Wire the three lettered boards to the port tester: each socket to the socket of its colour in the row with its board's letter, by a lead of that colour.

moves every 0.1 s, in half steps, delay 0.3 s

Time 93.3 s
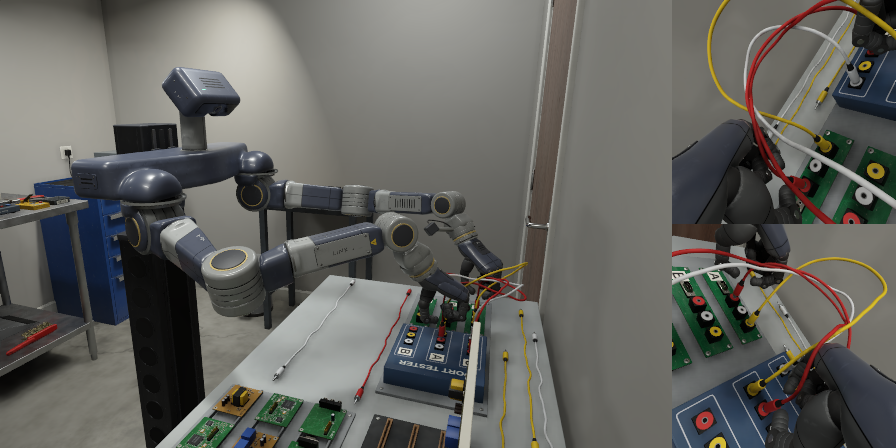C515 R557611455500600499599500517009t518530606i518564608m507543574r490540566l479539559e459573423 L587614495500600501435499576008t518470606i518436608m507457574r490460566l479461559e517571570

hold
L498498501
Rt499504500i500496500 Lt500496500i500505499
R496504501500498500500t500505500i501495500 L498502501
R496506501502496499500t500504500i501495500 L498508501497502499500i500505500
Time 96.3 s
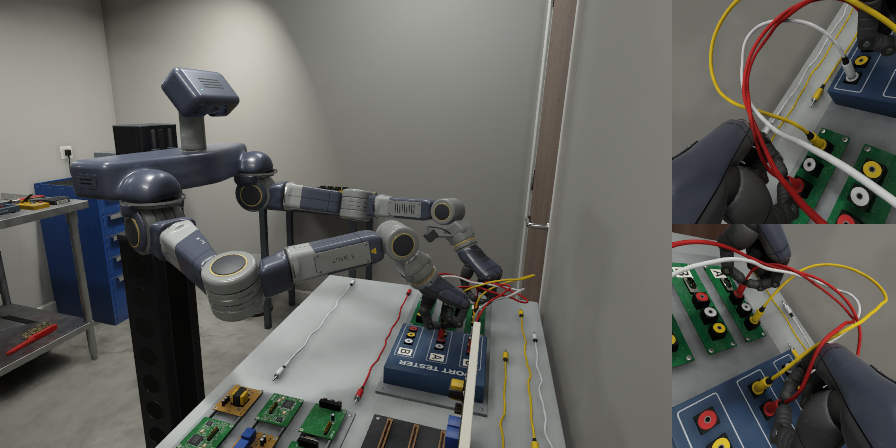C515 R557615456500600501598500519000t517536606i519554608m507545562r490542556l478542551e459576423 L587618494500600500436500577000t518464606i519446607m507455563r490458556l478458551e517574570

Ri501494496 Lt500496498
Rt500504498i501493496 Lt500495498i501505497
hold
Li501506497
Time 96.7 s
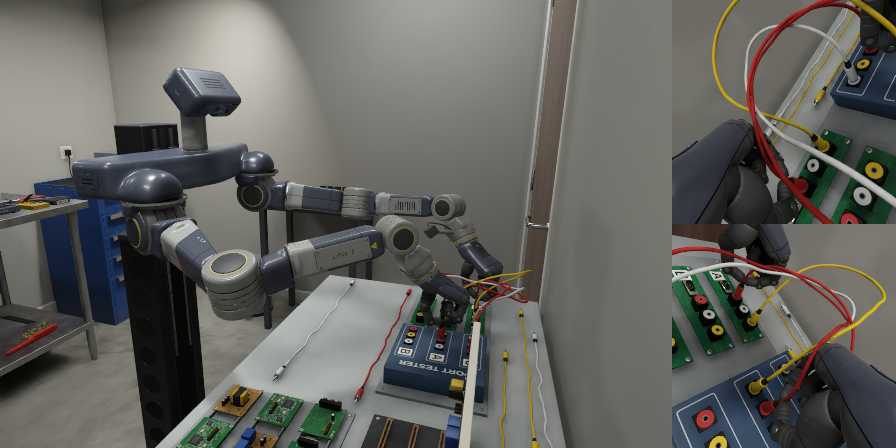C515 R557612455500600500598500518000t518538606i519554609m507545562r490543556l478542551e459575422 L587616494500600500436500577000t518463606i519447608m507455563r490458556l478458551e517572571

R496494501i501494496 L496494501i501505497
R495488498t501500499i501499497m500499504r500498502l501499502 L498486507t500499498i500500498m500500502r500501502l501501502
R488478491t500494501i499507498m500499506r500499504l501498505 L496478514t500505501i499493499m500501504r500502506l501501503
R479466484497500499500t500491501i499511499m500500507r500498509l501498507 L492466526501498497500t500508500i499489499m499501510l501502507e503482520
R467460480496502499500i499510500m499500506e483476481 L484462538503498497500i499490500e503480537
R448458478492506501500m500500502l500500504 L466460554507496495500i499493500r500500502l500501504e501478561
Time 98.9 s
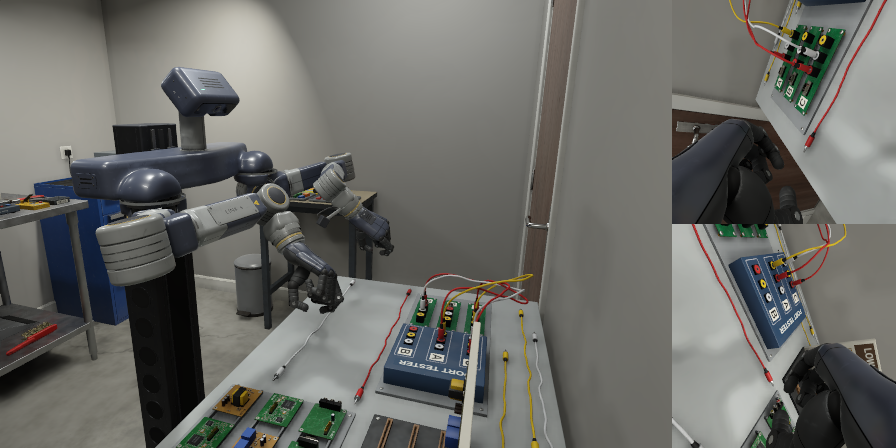C515 R486602446489587452599504484010t517530607i518565608m506544574r490541566l478539559e430552405 L525604546521587545413496548010t518471607i518435608m506457574r490460566l479461559e505551613

R425560499477514502500e587464554 L427554541519486489500e533468378
R447558500484510502500e583478555 L449554529514488493500e529488384
R468550501490506501500e568494548 L470550517509492495500e520500406
R484540502e546502533 L484540508e508504440
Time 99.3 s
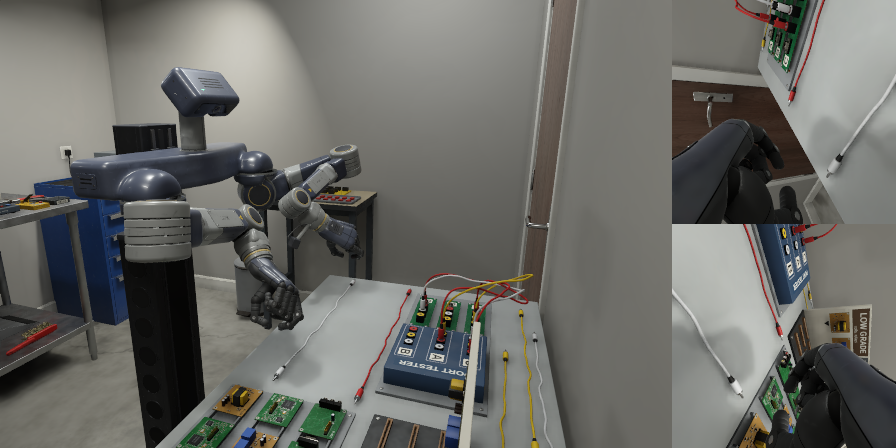C515 R469610445481577439596502472010t517530607i518565608m506544574r490541566l478539559e438547410 L509611557523577559408498538010t518471607i518435608m506457574r490460566l479461559e510544600

R492528503e526504518 L492526503e503504467
Re510502509 L496512501e500502487
hold
L498500501
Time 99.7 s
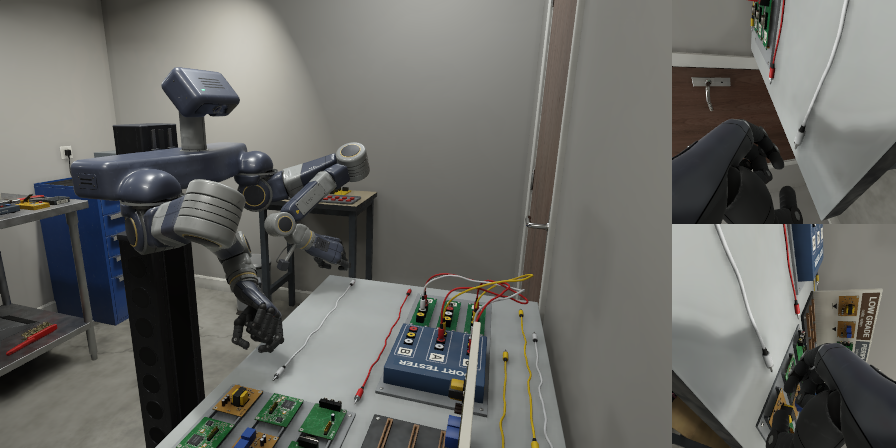C515 R461621444478572434595500468010t517530607i518565608m506544574r490541566l478539559e453545420 L501621561523572565405500533010t518471607i518435608m506457574r490460566l479461559e514544580

R500500500
hold
hold
L499500498
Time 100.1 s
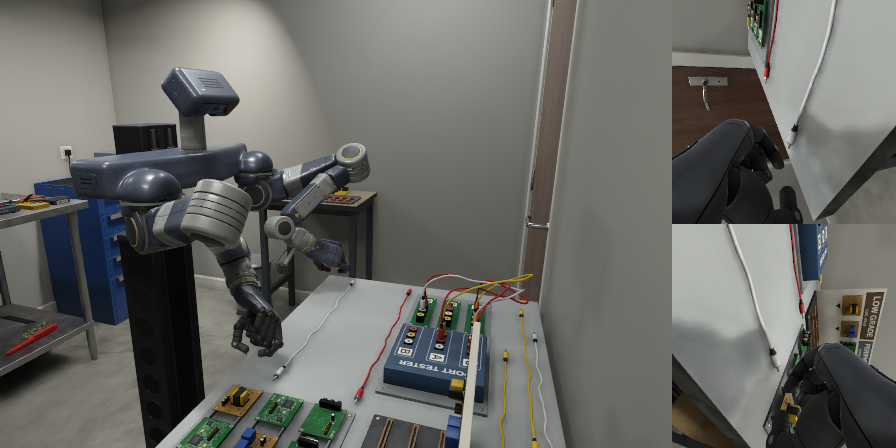C515 R460623445477572434595500468010t517530607i518565608m506544574r490541566l478539559e455545421 L501623562522572566405500532010t518471607i518435608m506457574r490460566l479461559e514544578

hold
hold
L498500501
B505500500
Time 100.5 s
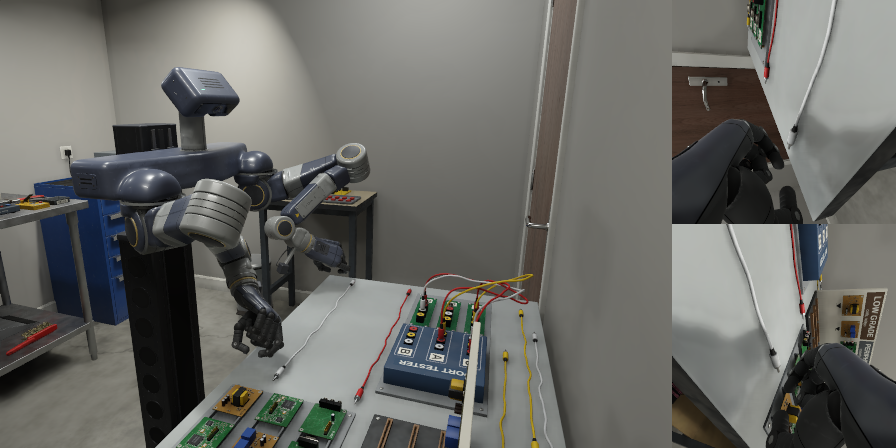C515 R461623444477572435595500468010t517530607i518565608m506544574r490541566l478539559e454545421 L501623561522572566405500532010t518471607i518435608m506457574r490460566l479461559e514544578

B516499501
B528497501
B532497502
B527498501
B514499501
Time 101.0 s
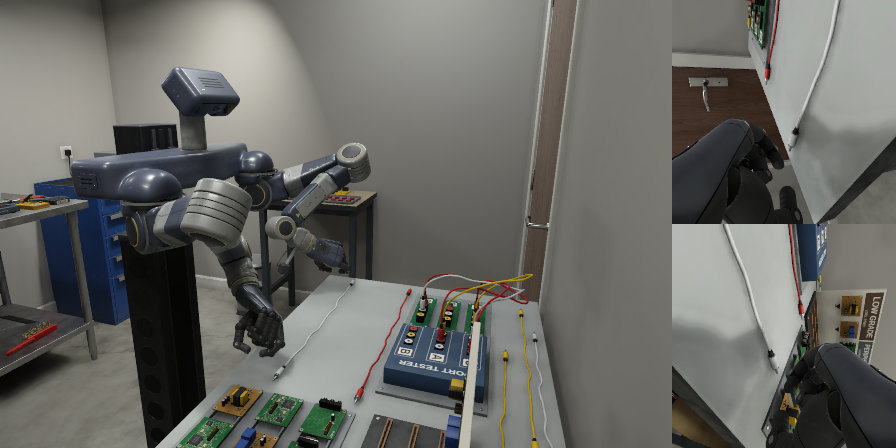C515 R462623444478572434595500468010t517530607i518565608m506544574r490541566l478539559e457545420 L503623561523572565405500533010t518471607i518435608m506457574r490460566l479461559e517544577

R487494507
hold
hold
hold
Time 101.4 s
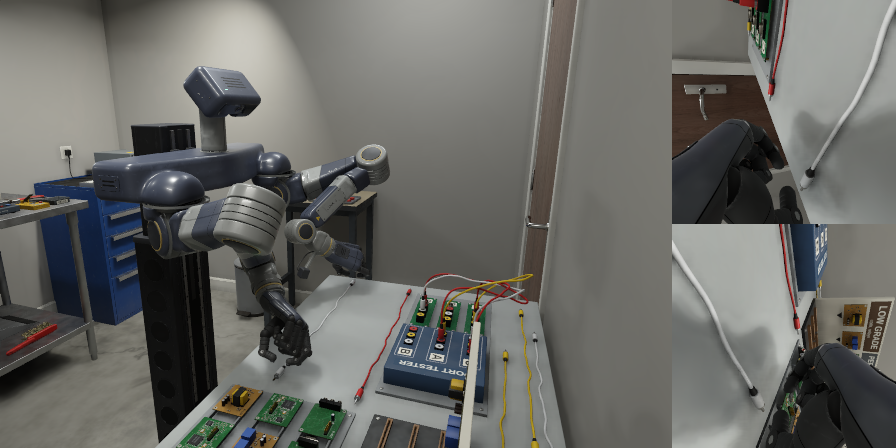C515 R475624438477572435595501468010t517530607i518565608m506544574r490541566l478539559e468545416 L515624555521572566405499532010t518471607i518435608m506457574r490460566l479461559e527544573

hold
hold
hold
hold
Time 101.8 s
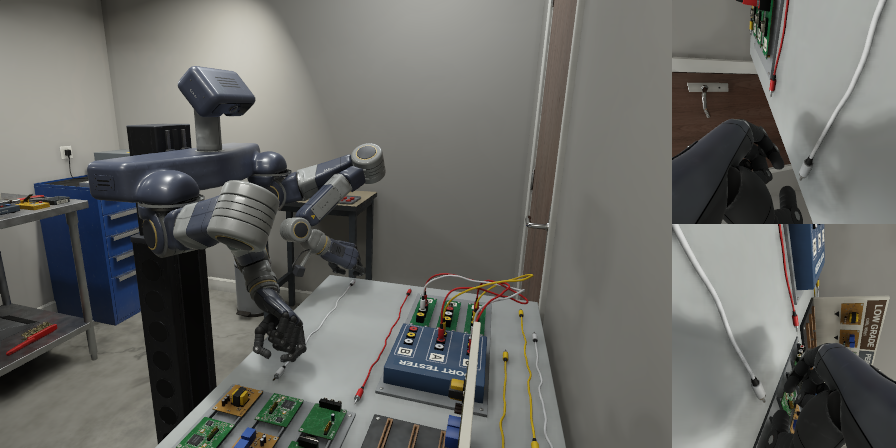C515 R472623440478572434595500468010t517530607i518565608m506544574r490541566l478539559e467545416 L513623557522572566405500532010t518471607i518435608m506457574r490460566l479461559e526544573

hold
R501516504500502500500e516504516 L503514503e498496488
R502534506e533508529 L506530506e498494475
R502534506498502501500e530516525 L504530505e502506476
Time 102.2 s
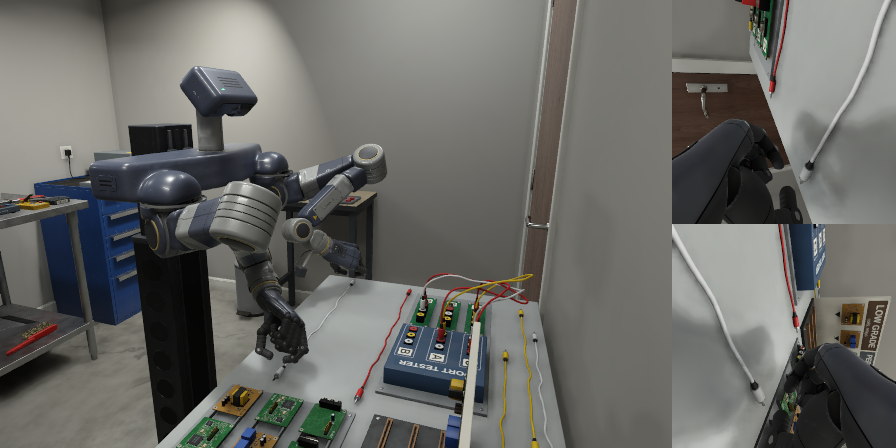C515 R473623439478572434595500468010t517530607i518565608m506544574r490541566l478539559e467545416 L513623556522572566405500532010t518471607i518435608m506457574r490460566l479461559e526544573

R499524503e517518513 L501524502e503514484
R498516501499502498500 L498516501e501514491
R498512501 L496510501
L498506501
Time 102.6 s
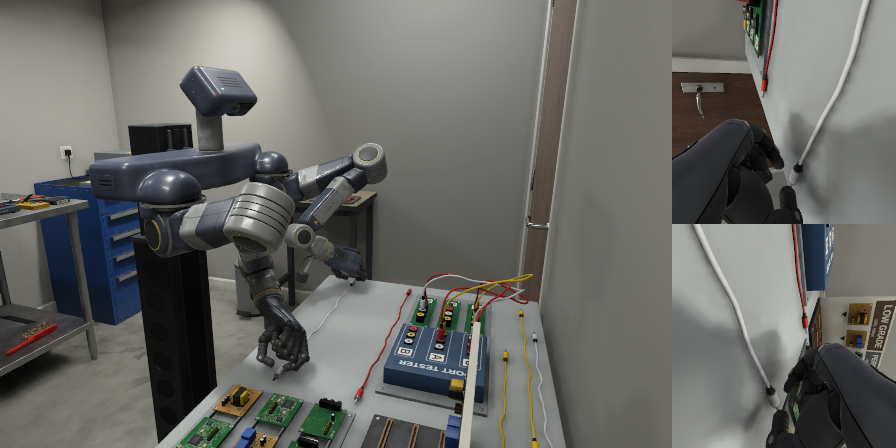C515 R474628440477572434594501467010t517530607i518565608m506544574r490541566l478539559e472547420 L514628557522572566405500532010t518471607i518435608m506457574r490460566l479461559e526544569

Ri500499500
hold
hold
R498502501t501505500i500495500 L498502501t500495500i500505500
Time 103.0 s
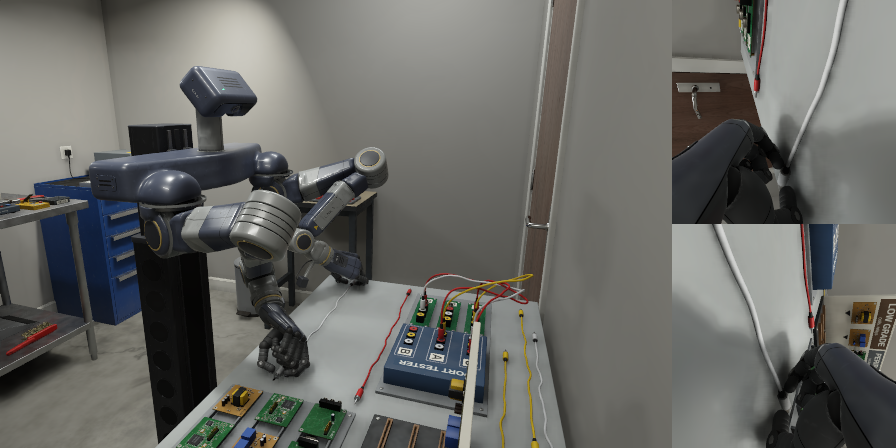C515 R474631440476572434594500466010t517530606i518565608m506544574r490541566l478539559e474550421 L514631557522572566405500532010t517471606i518435608m506457574r490460566l479461559e527546568

R498504501 L498504501
Ri501495500 Li501505500
Ri501495500 Li501505500
Li501505500
Rt500501500i500495500 Lt501499500i501505500
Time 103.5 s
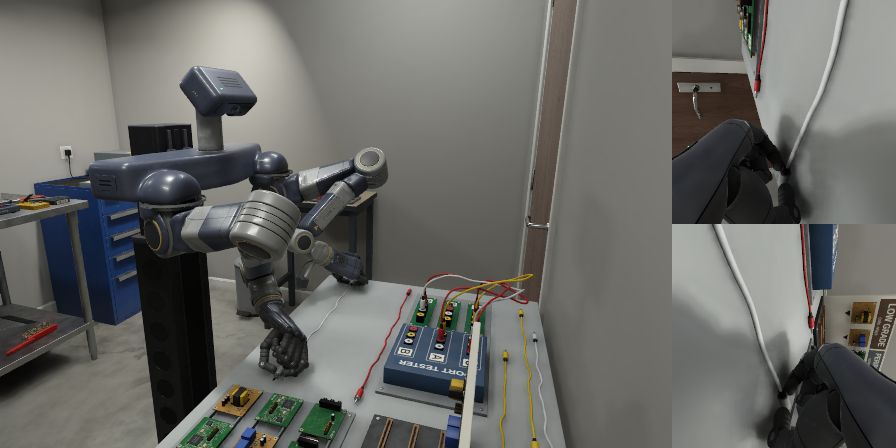C515 R474631440477572434594499466004t517533606i518562608m507544574r490541566l478539559e474550421 L514631557522572566405500532004t517467606i518438608m506457574r490460566l479461559e527546568

Rt500502500 Lt500498500i500505500
Rt501502498i501496498 Lt500497500i500505500
Rt503513492i503487492m500500498r500500498l501500498 Lt501497498i501504498
Rt504522484i505479484m500500497r500500497 Lt503486491i503514491m500500497r500500498l500500498
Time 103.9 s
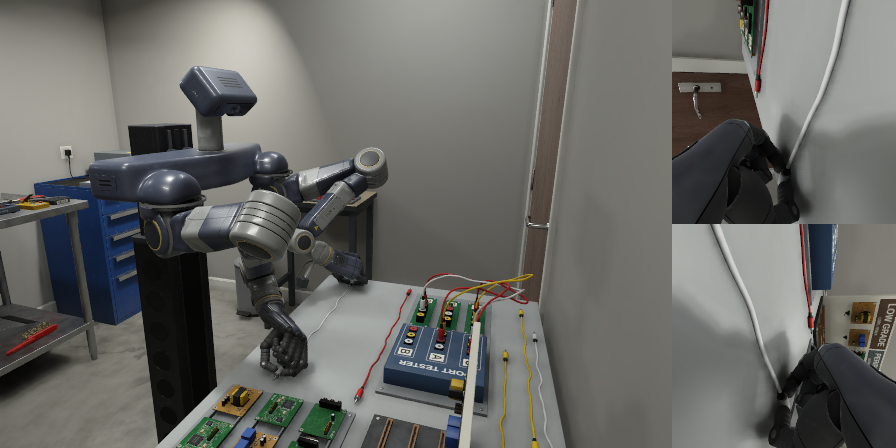C515 R474631440477572434594499466002t517535606i518558608m507544574r490541566l478539559e474550421 L515631557523572566405501532001t517465606i518441608m506457574r490460566l479461559e527546568

R497504503t504525482i506476482m500500497r500500497l501500497 Lt504477483i505522483r500500497
Rt504526482i506475482m500500497r500500497 Lt504475481i505524481m500500497l501500497
Rm500500497r500500497l501500498 Lt504474481i505525481m500500497r500500497
Rt505526481m500500497r500500497l500500498 Li506525481m500500497r500500497l501499498
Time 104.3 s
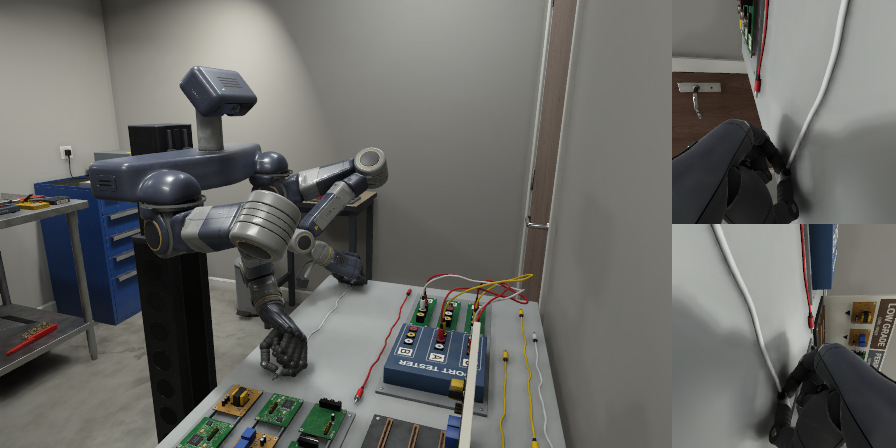C515 R474631440477572434594499466000t517536605i518558607m507544572r490541564l479539558e474550421 L515631557522572566405500532000t517464606i519442607m506457572r490460564l478461558e527546568

Ri506475481m500500497r500500497l500500498 Li506526480m500500497l500500498
Lm500500497r500500497l500500498
Rm500500497r500501497l500501498
Li506526479m500500498r500499498l501502500
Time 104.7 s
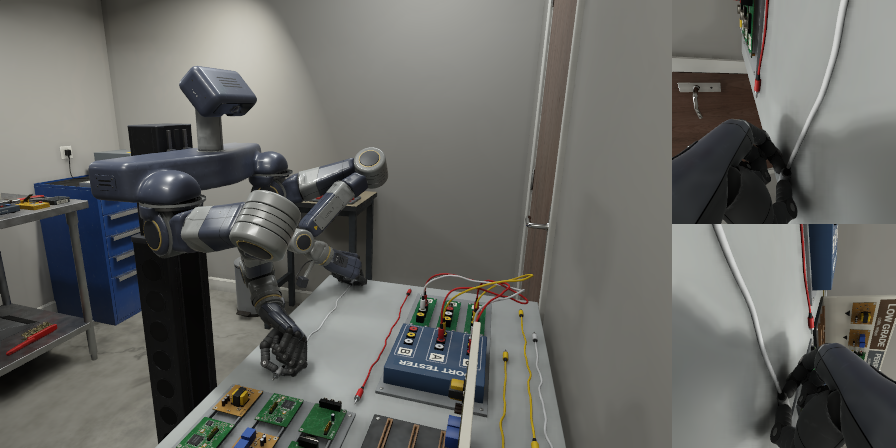C515 R474631440477572434594499466000t517536606i518558607m507544568r490540560l479539555e474550421 L514631557522572566405500532000t516463606i518441608m506457569r490460561l479460555e527546568

Rm500500497l500501498
hold
Rm500501498r499501499l500501499 Ll501500500
hold
hold
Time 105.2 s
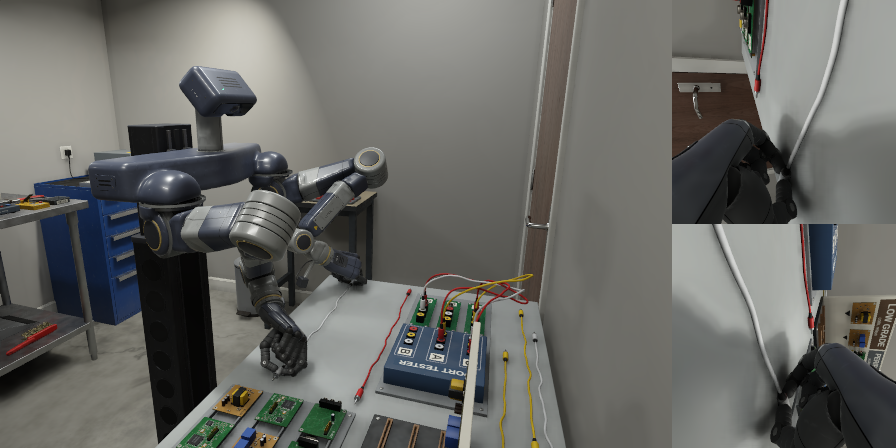C515 R474631440477572434594499466000t517536606i518558607m507544564r490541557l478540552e474550421 L514631557522572566405500532000t516463606i519441608m506456565r491459558l479462554e527546568

hold
hold
hold
hold
Rr500501499l502497503
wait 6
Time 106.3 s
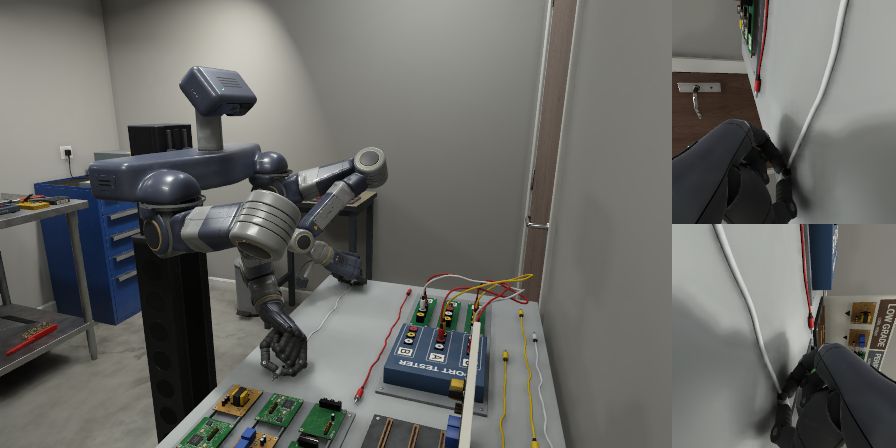C515 R474631440477572434594499466000t517536606i518558607m507545562r490543556l479538554e474550421 L514631557522572566405500532000t516463606i519441608m506457565r491459558l480462554e527546568

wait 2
Le502512506
Le505528520
Le506538530
Re495508493 Le507536525
Re490524484
Re484536474
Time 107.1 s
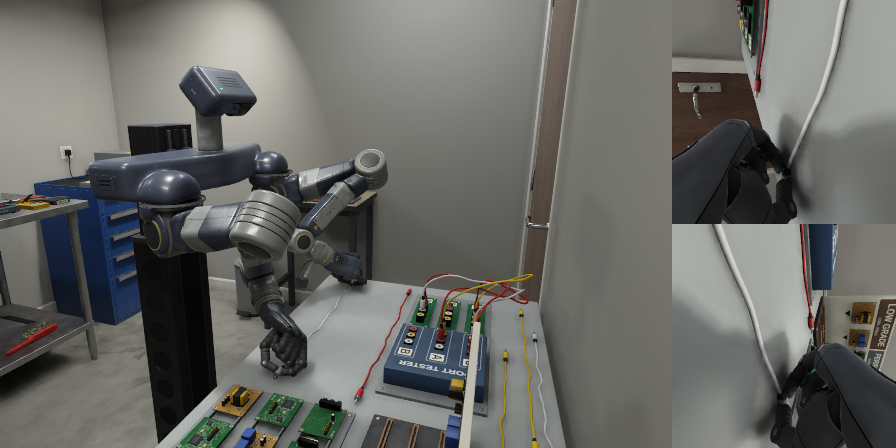C515 R474631440477572434594499466000t516536606i518558607m507545562r490543556l479538554e474550421 L514631557522572566405500532000t516463606i519441608m506457565r491459558l480462554e527549570

R498502501e485530476 L498502501
R499494503503500501500e490502489 L497494499501498502500
R499486504504504501500e490476497 L497486497498496505500e496478508
R499476504509508501500e483460493 L499476496494494506500e490464525
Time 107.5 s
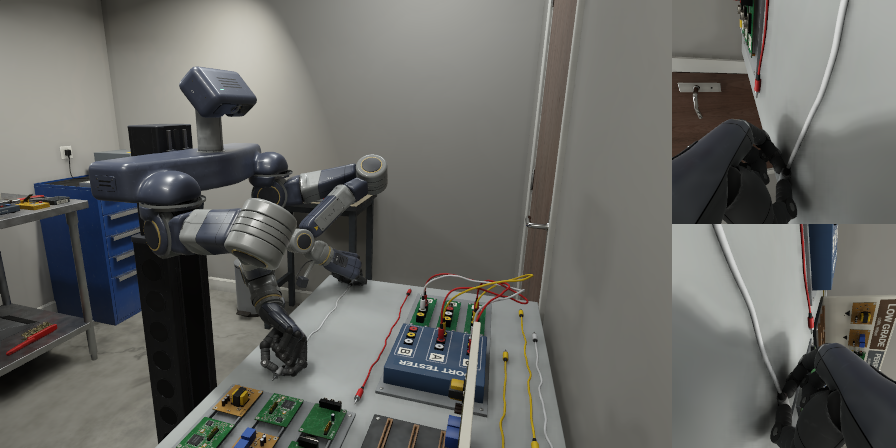C515 R474631440477572434594499466000t516536606i518558607m507545562r490543556l479538554e472554418 L514631557522572566405500532000t516463606i519441608m506457565r491459558l480462554e528552573

R499470504513512502500e466454482 L499468496491490512500
R501464504520518503500e444454469 L499464496488486519500
R503462503525522504500e429468455 L501462496485482522500e474480600
R505462502527524503500e418502446 L502460495481482524500e473518611
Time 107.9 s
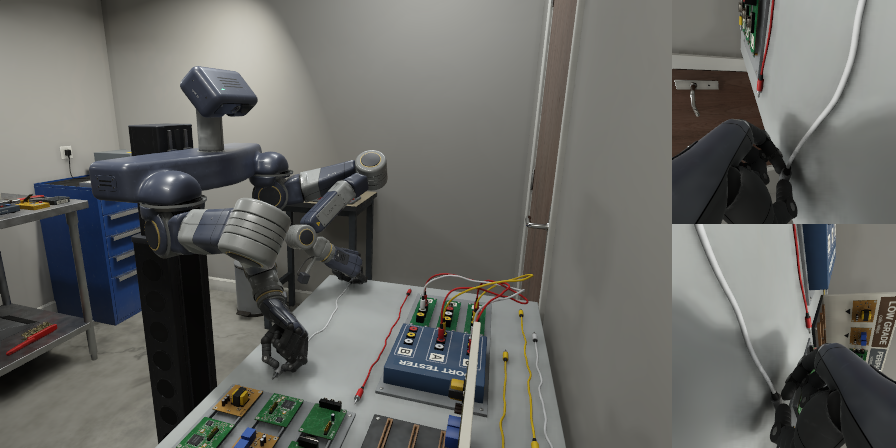C515 R474627441473575439593502462000t517536607i519556607m507545562r490543556l479538554e467548415 L514627556517575564404497529000t517463606i519442608m506457565r491459558l480462554e526545579

R509460501530524502500e417536444 L506460494480482526500e471544610
R519456500531522498500l500500501e421550451 L517458488477484525500e472552595
R531452498532520493500e435536466 L526452478472488523500e468542571
R538454499529514492500 L531452472472494518500e474520552
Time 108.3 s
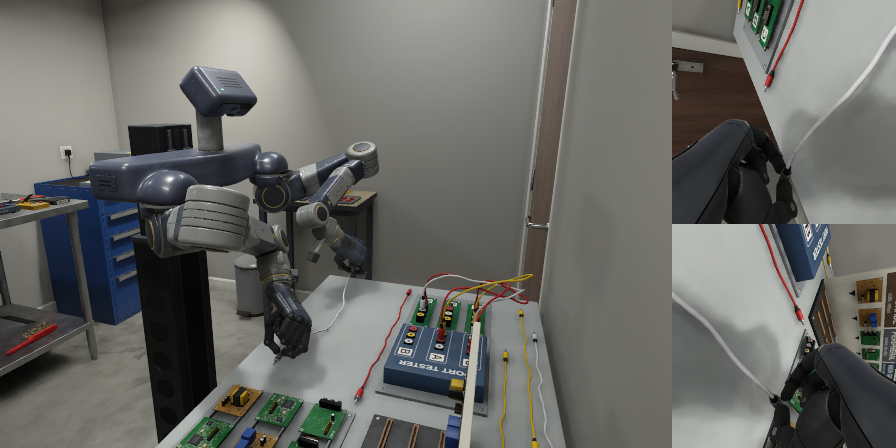C515 R475620442464582456586512451000t518539606i520550603m507545562r490543556l479538554e455545407 L514620555498582557403485519000t517463606i519442608m506457565r491459558l480462554e522544595

R523472500 L517472483
L505492496496500501500
R500500500499500498500
R498500501 L498500501
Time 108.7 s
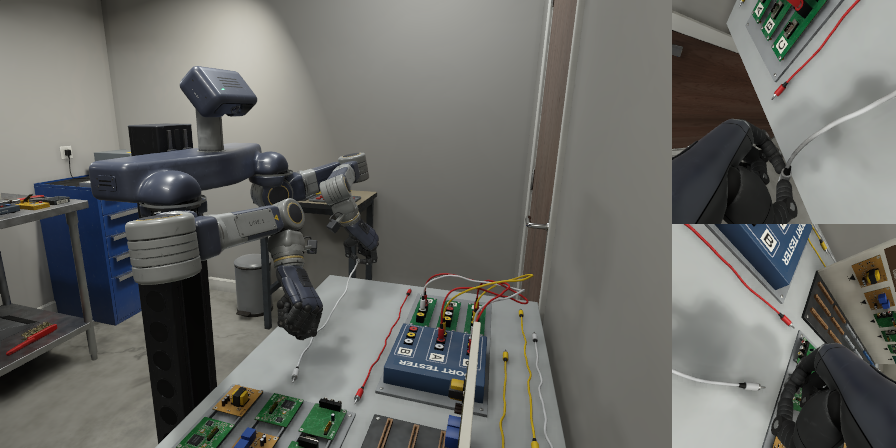C515 R481611443462591482579521443000t518542603i520551604m507545562r490543556l479538554e440552399 L518610550479590539405471514000t517463606i519442608m506457565r491459558l480462554e515552611

hold
L498498501
Rt500503498i501494496m500499508r500498507l500501504
R500500500498498501500t499486503i498515504
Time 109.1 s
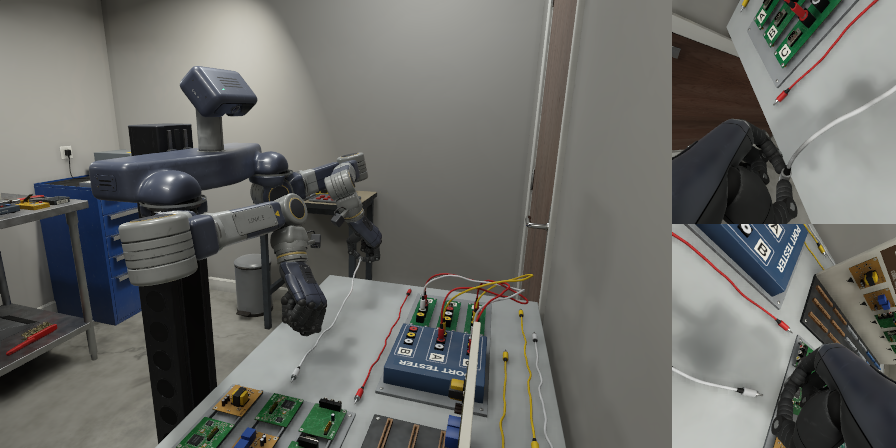C515 R482610443463592484579522443000t518542603i520551604m507545562r490543556l479538554e440552399 L519610549478590537406471515000t517463606i519442608m506457565r491459558l480462554e515552612

R500502500496494499500t499486503i498516504
R497504499491492499500m499500506r500500502l501500502
R496508499487488498500i498505501r500500502
R497512499480482498500t500499500i499500500m500500503r500500502e526504508
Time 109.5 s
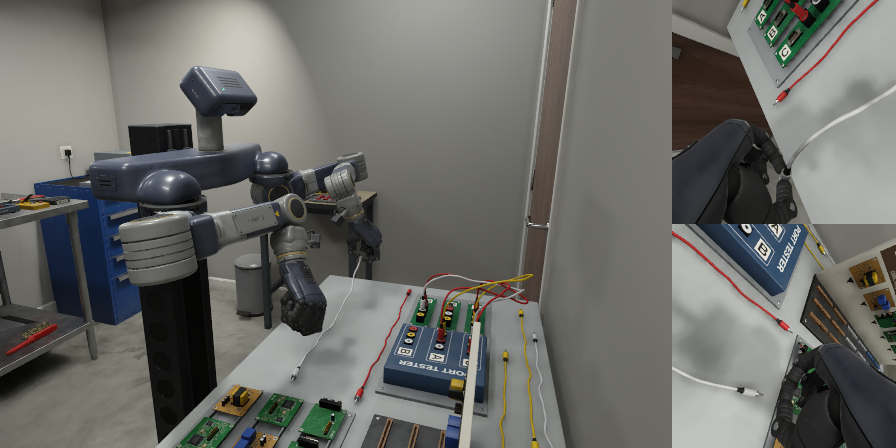C515 R482610443463591483579521443000t518539604i521552604m507544569r490541561l478539557e440552399 L519609549478590538406471515000t517463606i519442608m506457565r491459558l480462554e515552612

R497518497476476498500r500500502e532502514
R497520497474474499500e533480516
R497520497472474499500t500501500r500500501e543470525
R497524497471472497500r500499501e546470528
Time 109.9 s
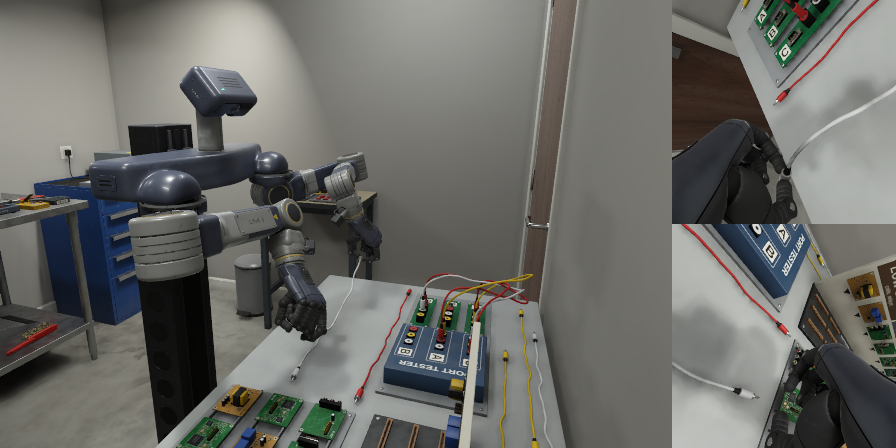C515 R482612442466589471585515449012t517528606i518566608m506544574r490541564l479539559e443551400 L519609549478590538406471515000t517463606i519442608m506457565r491459558l480462554e515552612

R497526497473472497500i500499500e551472535
R494526496478478497500e547486532
R495526498483484500500e542504523
R497524499489490500500
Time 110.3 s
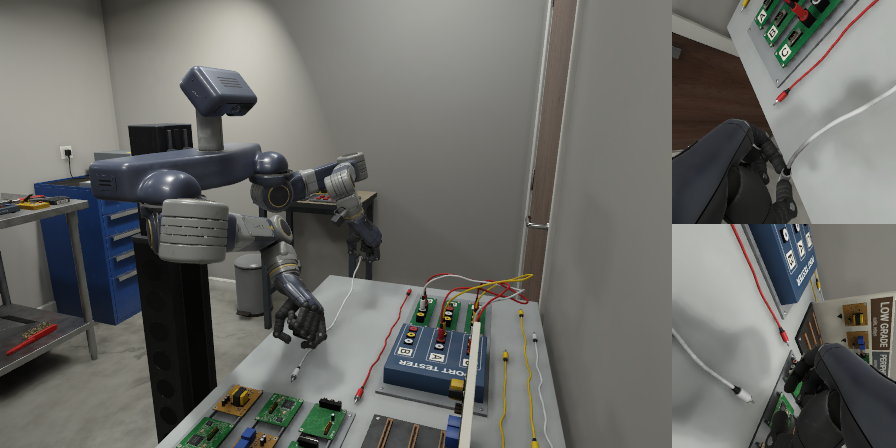C515 R482617440478580444595504468011t518529606i518565608m506544574r490540566l479539560e455545407 L519609549478590538406471515000t517463606i519442608m506457565r491459558l480462554e515552612

R497520499493494498500
R496512499496496499500
hold
hold
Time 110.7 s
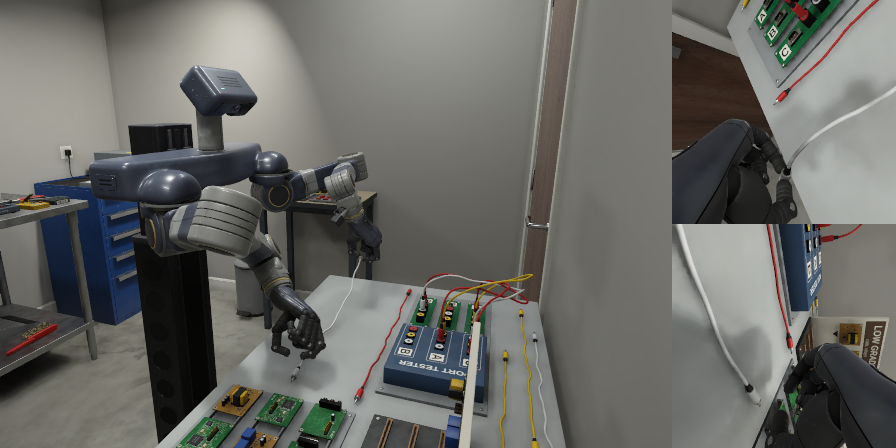C515 R482622439485573433598500478010t518529606i518565608m506544574r490540566l479539560e462547411 L519609549478590538406471515000t517463606i519442608m506457565r491459558l480462554e515552612

R499516503
R499530504
R499530504501502502500
R498524501
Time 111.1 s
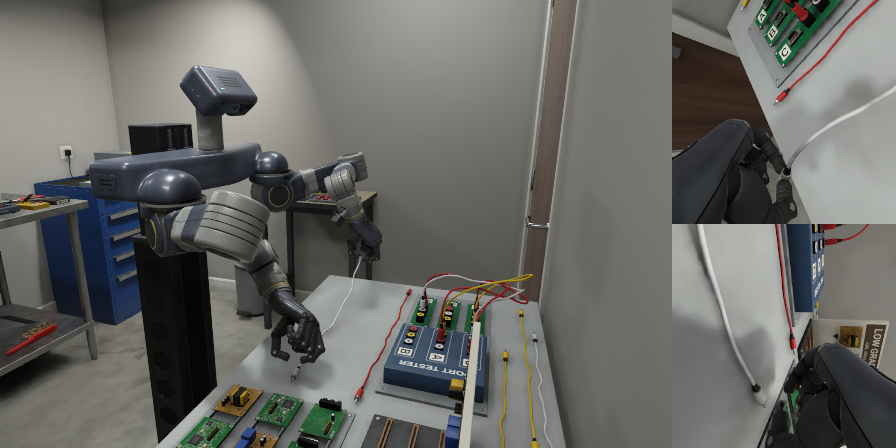C515 R482623439486572432598500479010t518529606i518565608m506544574r490540566l479539560e463547411 L519609549478590538406471515000t517463606i519442608m506457565r491459558l480462554e515552612

R498518501
R498512501
hold
hold
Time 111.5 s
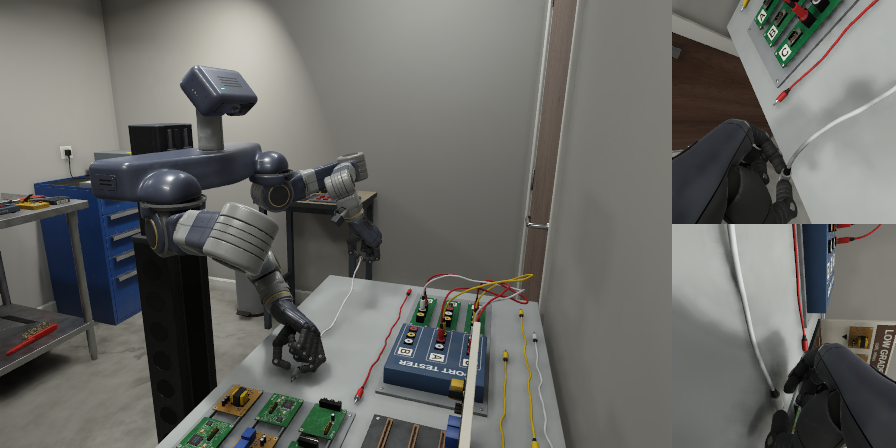C515 R482629439485572432598501478010t518529606i518565608m506544574r490540566l479539560e466553412 L519609549478590538406471515000t517463606i519442608m506457565r491459558l480462554e515552612

hold
R498504501t500504500i500495500
R498506501
hold
Rt500503500i500495500
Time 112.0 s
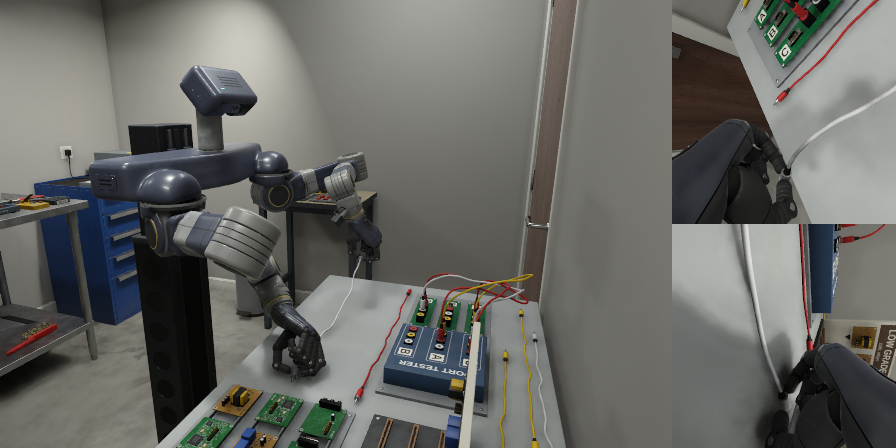C515 R482631439485572432598500478010t517529606i518565608m506544574r490540566l479539560e466554413 L519609549478590538406471515000t517463606i519442608m506457565r491459558l480462554e515552612

hold
Ri500495500
Rt500502500i500495500
hold
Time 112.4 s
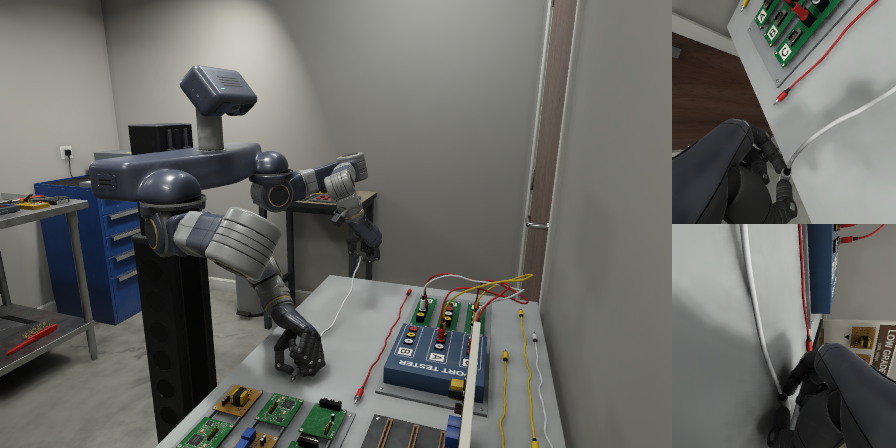C515 R482631439485572432598500478004t517534606i518561608m506544574r490540566l479539560e467555413 L519609549478590537406471515000t517463606i519442608m506457565r491459558l480462554e515552612

Rt501499500i500500501
Rt502508495i502491495m500500499r500501499l500500499
Rt503519488i504482488m500500497r500500497l500500497
Rt504525482i506476482l501500497
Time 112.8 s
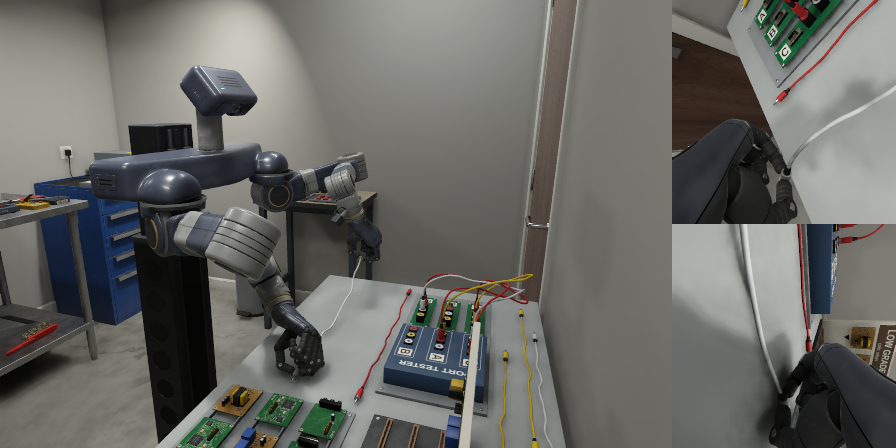C515 R483631440485572432598500478001t517535606i518559608m506544574r490540566l479539560e467555413 L519609549478590537406471515000t517463606i519442608m506457565r491459558l480462554e515552612

Rm500500497r500500497
Rt504526482i506475482m500500497r500500497l501501497
Rm500500497l501499498
Ri506475481
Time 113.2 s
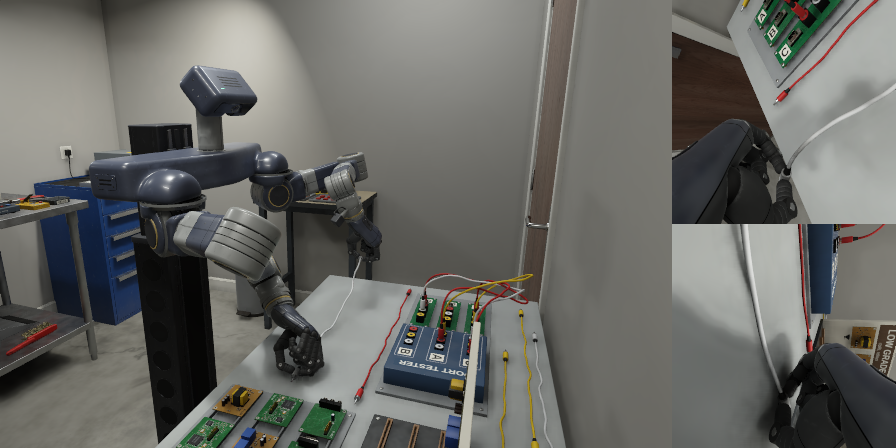C515 R482631439485572432598500478000t517536605i518559607m507544571r490540563l479539557e467555413 L519609549478590537406471515000t517463606i519442608m506457565r491459558l480462554e515552612

hold
hold
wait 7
Re490522489
Re480540479
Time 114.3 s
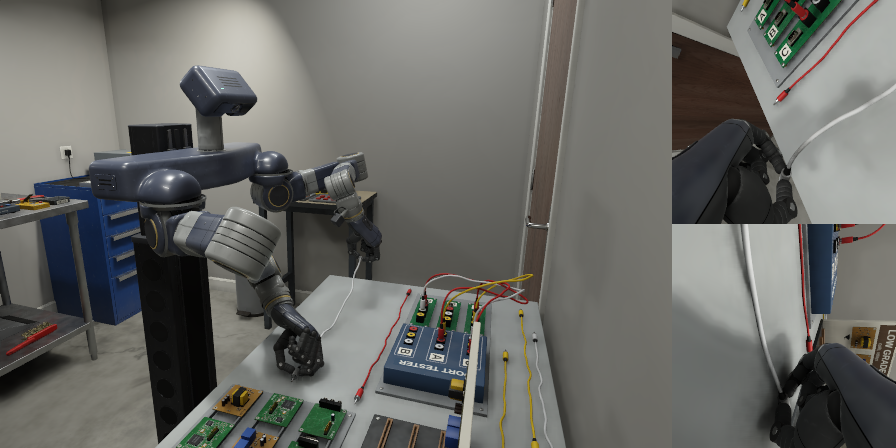C515 R482631440485572432598500478000t517537606i518559607m507544568r490540561l480538555e467555413 L519609549478590537406471515000t517463606i519442608m506457565r491459558l480462554e515552612

R496504499e484534484
R496496501502500499500e491510493 L497496497
R497486503504500499500e488494491 L496496495496502501500
R499472504508500497500e478478486 L496494495492502503500
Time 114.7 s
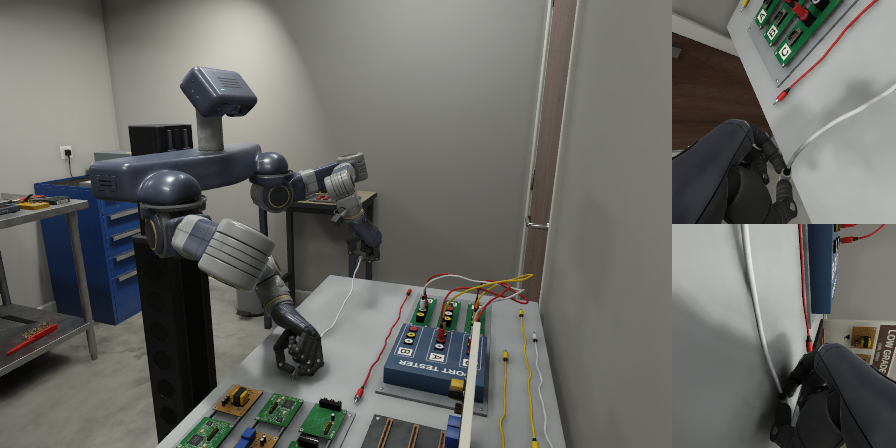C515 R482631440485572432598500478000t517537606i518559607m507544568r490540561l480538555e464558410 L519609549478590537406471515000t517463606i519442608m506457565r491459558l480462554e515552612

R500460506514500497500e464456481 L496492495488504502500
R500450506523502494500e437444471 L496490495482508504500
R504446505529502492500e407458458 L498490494479508507500
R513444502533502491500e383494452 L506486487475510509500
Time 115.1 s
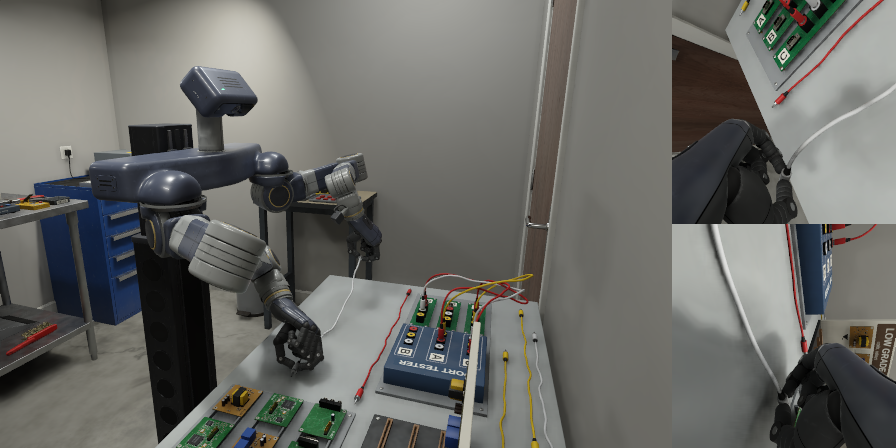C515 R482627440486575436598500478000t517537606i518559608m507544568r490540561l480538555e461558408 L519609548477591534406470517000t517463606i519442608m506457565r491459558l480462554e514552613

R525442500535502490500e384510460 L518480479473510507500
R538440499535500490500 L528474471473510507500
R549440502535500490500 L539468465475510507500
R560440502537502489500 L545464459473510507500
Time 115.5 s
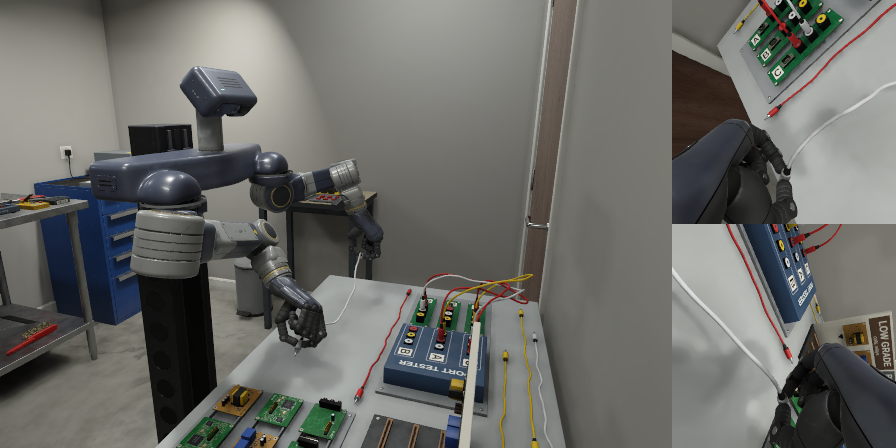C515 R485616442490588455597500477000t517537606i518559608m507544568r490540561l480538555e443551400 L520606545474594521409469529000t517463606i519442608m506457565r491459558l480462554e509558620

R566442500537502489500 L549462453473512507500
R567448498537502489500e490526495 L553464452473512507500e524516477
R567454498537502489500e501526497 L554466449473510507500
R567462498535500490500e513530500 L554470447473510507500
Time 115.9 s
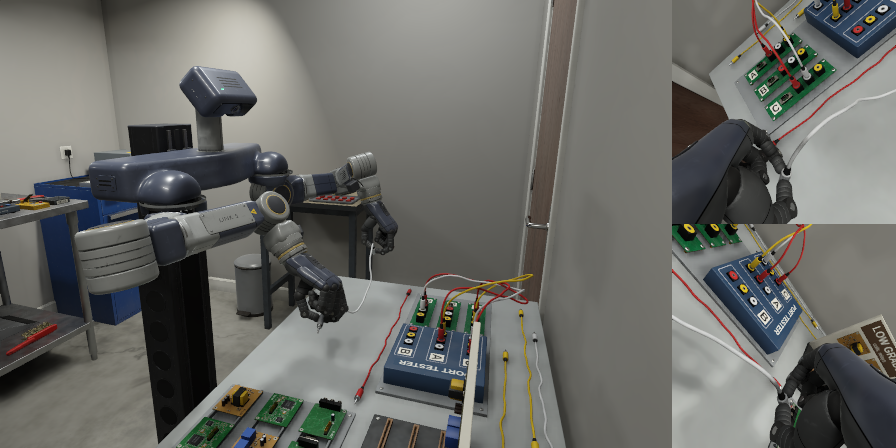C515 R497603443496598480597499476000t517537606i518559608m507544568r490540561l480538555e427554396 L529599536470595504414471542000t517463606i519442608m506457565r491459558l480462554e509564621

R567472498535500490500e519542500 L554476447473510507500
R568482495535502490500e521544499 L554480447475510507500
R568490493535502490500e522542503 L553482445475510507500
R568498493537502489500 L554486443473510507500
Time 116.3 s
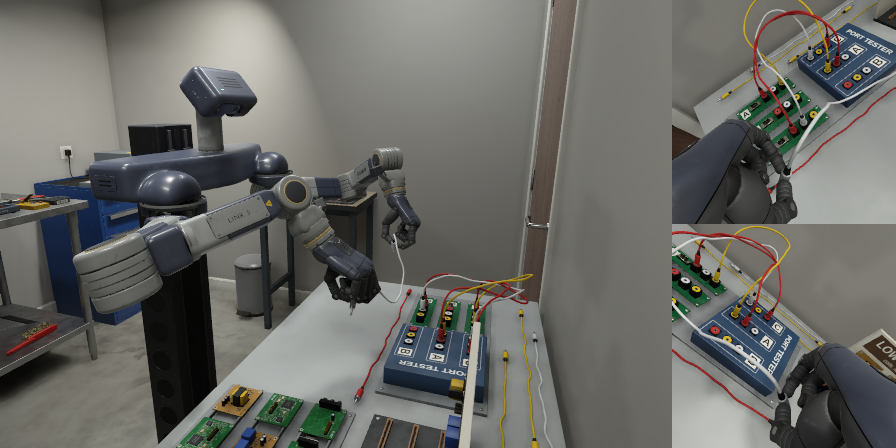C515 R512594444503600506597499475000t517537606i518559608m507544568r490540561l480538555e426559396 L541592524463592488420475554000t517463606i519442608m506457565r491459558l480462554e514568615

R568502493537502489500 L554490443473510507500
R568508495535502490500 L554496443473510507500
R567512498534502488500 L556500442473510507500
R565516503535502490500e531548517 L559508443473510507500
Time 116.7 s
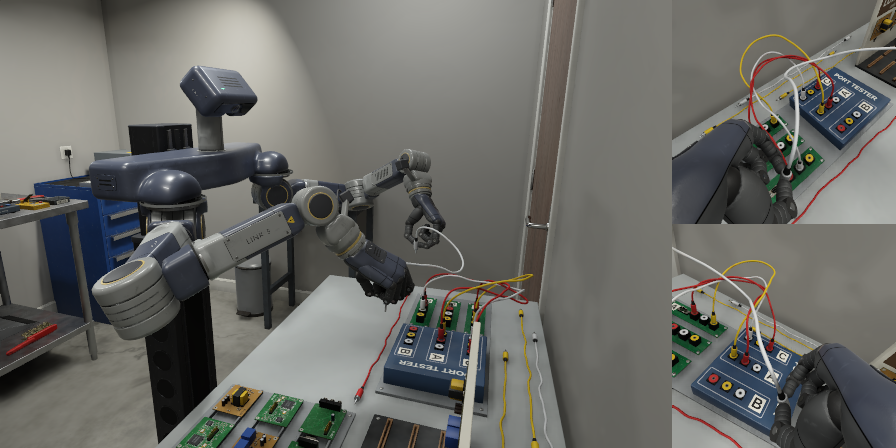C515 R530592443511593536596499473000t517537606i518559608m507544568r490540561l480538555e433572397 L554588509455585472427483566000t517463606i519442608m506457565r491459558l480462554e521575602

R558524509535502490500 L561522445475508507500
R550534523531502491500 L563546450477508506500e513520428
R542544530526502491500 L561564457479508505500
R533552527519502493500 L558576467484504503500
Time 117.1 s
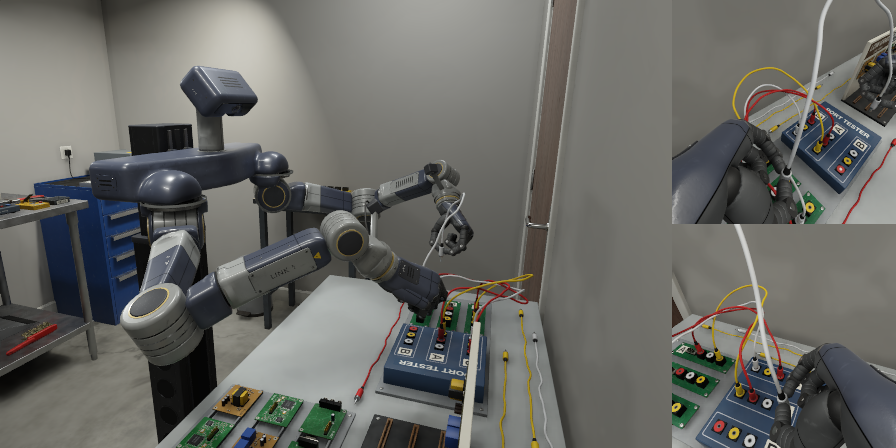C515 R543594444516581556596500472000t517537606i518559608m507544568r490540561l480538555e438581399 L566589498448576461433492573000t517463606i519442608m506457565r491459558l480462554e525579591

R522554520511502496500 L549580476492502501500
R513548512 L533572486
R506538506e503516509 L520560495
R501528502e501508504 L511542500
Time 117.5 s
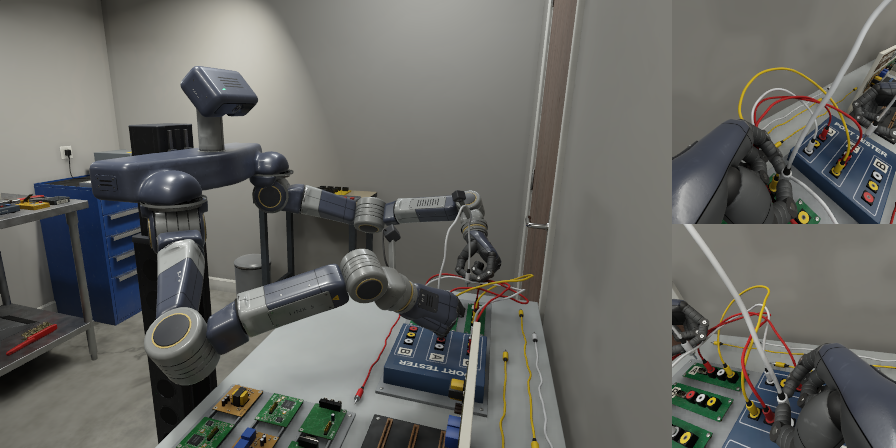C515 R553604449521569570596500471000t517537606i518559608m507544568r490540561l480538555e443593405 L579603488443568454437499577000t517463606i519442608m506457565r491459558l480462554e527583574

R500516500 L503528501500498500500
R499506503
R499500503
L495500504
